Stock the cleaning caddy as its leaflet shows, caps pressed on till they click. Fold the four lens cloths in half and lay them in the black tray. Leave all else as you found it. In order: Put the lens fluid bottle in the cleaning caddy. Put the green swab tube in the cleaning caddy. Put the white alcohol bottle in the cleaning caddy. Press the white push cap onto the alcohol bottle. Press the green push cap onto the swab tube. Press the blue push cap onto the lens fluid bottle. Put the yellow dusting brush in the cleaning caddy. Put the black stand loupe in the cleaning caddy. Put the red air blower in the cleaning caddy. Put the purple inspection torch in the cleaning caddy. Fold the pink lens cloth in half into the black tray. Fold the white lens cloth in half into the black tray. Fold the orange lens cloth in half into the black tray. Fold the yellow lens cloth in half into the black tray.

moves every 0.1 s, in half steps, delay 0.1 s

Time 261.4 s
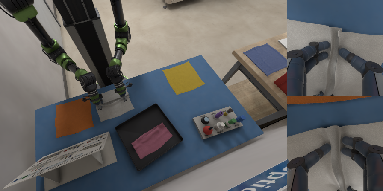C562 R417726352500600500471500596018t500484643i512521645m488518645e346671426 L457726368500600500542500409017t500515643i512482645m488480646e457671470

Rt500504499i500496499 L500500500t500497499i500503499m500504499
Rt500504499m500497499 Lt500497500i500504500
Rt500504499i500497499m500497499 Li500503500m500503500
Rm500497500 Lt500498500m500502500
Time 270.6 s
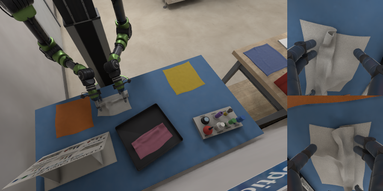C562 R417720351509597478471524593073t500454646i512544647m488544647e338670431 L457720367509597478542476412073t500546646i512455647m488456647e460669480

R500502500 L500504502
R500506500494500498500 L500506500494500498500
R500510500 L500508500
R500510502496500498500 L500510500496500500500
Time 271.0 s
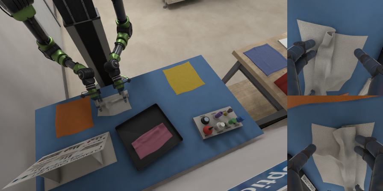C562 R417721351511596474471528592075t500453646i512545647m488545647e336669432 L458721367511596474542472414074t500547646i512455647m488455647e460669481

R500510502 L500510502496500500500
R500508502496500500500 L500510502
R498506506 L498506506
R495504510 L495504510498500498500
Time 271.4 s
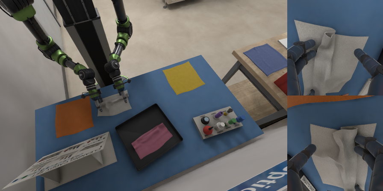C562 R417722351511595472472530591075t500453646i512545647m488545647e336669432 L458722366511595472542470414074t500547646i512455646m488455647e461669482

R495504514 L495504514
R493502516m500502500 L493504516m500498500
R491502519i500504500m500503500 L493502520i500496500m500496500
R488502523i500505500m500504500 L492502524i500494500m500495500
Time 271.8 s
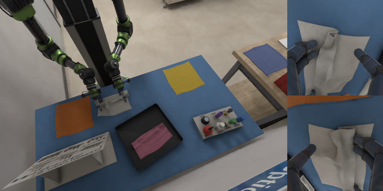C562 R417723352511595471472531591072t500453646i512542646m488543647e334669433 L457723368512595471541469414071t500547646i512459646m488458647e462668484

R488502525i500506500m500505500 L492502526i500493500m500494500
R488502527 L492502526i500493501m500494500
R488502527i500507500m500506500 L490502527i500492501m500493500
R488502529 L490502527
